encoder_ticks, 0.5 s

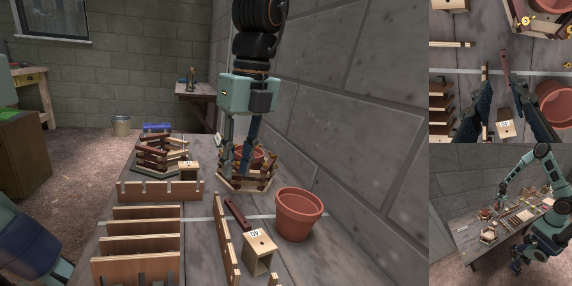R joints -1 46 18 105 -23 33 -75, 497 122 125, -1 1 -100, 96 30 0, 30. Torso joints 364. Base. Camera 379 -252 334, 16 91 -38, 99 -14 8
2042,2567,2250,3244,1789,2424,1200,30,364,0,0,2048

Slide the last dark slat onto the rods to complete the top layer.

2032,2661,2211,3192,1768,2375,1219,30,364,0,0,2048
